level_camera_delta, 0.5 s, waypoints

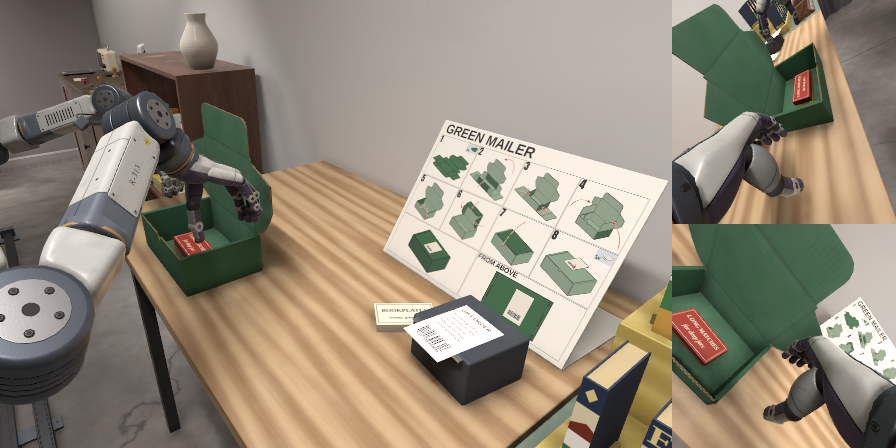R -195 348 708, 9 100 -3, 63 -3 77, 80, tips 14 -1 124, 21 94 126, 4 94 125, -12 94 122, -28 95 107. L -419 404 1009, 6 100 -4, -86 7 50, 70, tips 15 -4 125, 21 -89 126, 4 -90 125, -13 -90 122, -27 -89 109. Base. Camera 1293, 0 44 90, 100 0 0

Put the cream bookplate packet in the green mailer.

R576494423497479493507t501496500i500504500m500503500r500504500l500502499 L500500500500500500499t500500500i500500500m500500500r500500500l499497499 B500500500
